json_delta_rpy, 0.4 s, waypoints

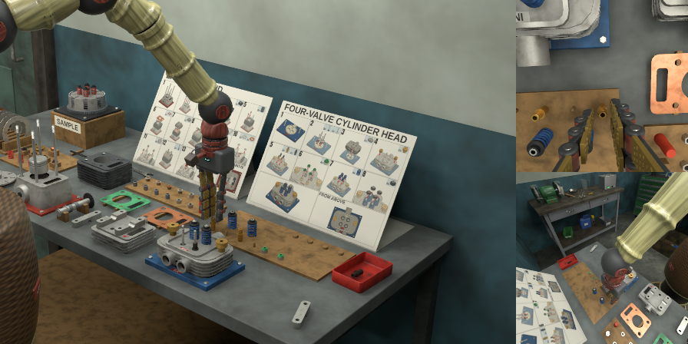R 587 290 59, -1 0 -100, -75 66 1, 22. Base. Camera 595 -1530 929, 5 92 -38, 100 -4 3

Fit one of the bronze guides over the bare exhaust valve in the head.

{"arm": {"position": {"x": -0.6, "y": 0.1, "z": -8.3}, "rotation": {"roll": 0.1, "pitch": -0.2, "yaw": 0.0}}, "base": {"forward": 0.2, "left": 0.0, "turn_left": 0.0}}
